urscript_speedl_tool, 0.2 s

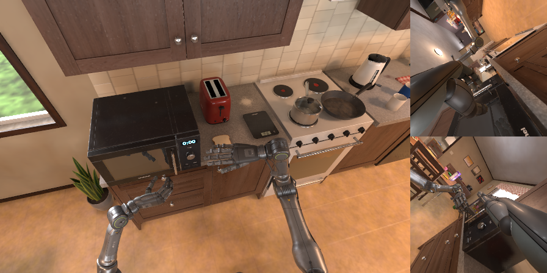R 97 851 541, -55 81 21, -83 -50 -22, 33, tips 66 124 88, 32 171 115, 5 179 127, -21 173 115, -47 144 104. L -208 951 510, 24 3 97, -97 0 24, 51, tips 15 -21 149, 28 -91 149, 4 -89 149, -15 -89 145, -33 -92 130. Camera 1952, 0 77 64, 100 0 0

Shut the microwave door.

speedl(in_tool([-0.001, 0.000, 0.000, 0.00, 0.00, 0.00]), a=5) # right
rq_move(181) # right
set_thumb([0.000, 0.000, 0.000]) # right
set_index([0.000, 0.000, 0.000]) # right
set_middle([0.000, 0.000, 0.000]) # right
set_ring([0.000, 0.000, 0.000]) # right
set_little([0.000, 0.000, 0.000]) # right
speedl(in_tool([-0.001, -0.034, -0.023, 0.04, 0.07, 0.02]), a=5) # left
rq_move(138) # left
set_thumb([0.009, -0.005, -0.005]) # left
set_index([-0.005, 0.007, -0.002]) # left
set_middle([0.000, 0.000, 0.000]) # left
set_ring([0.000, 0.000, 0.000]) # left
set_little([0.000, 0.000, 0.000]) # left
